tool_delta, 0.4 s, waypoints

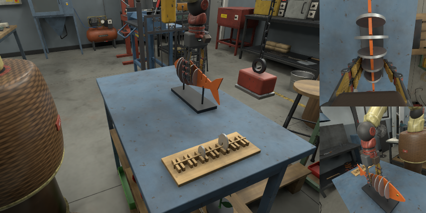R 144 325 860, 0 100 0, 92 0 40, 60. Base. Camera 459, -2 50 87, 100 3 0

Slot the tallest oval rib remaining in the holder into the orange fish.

R500500500500500500510 B500500500
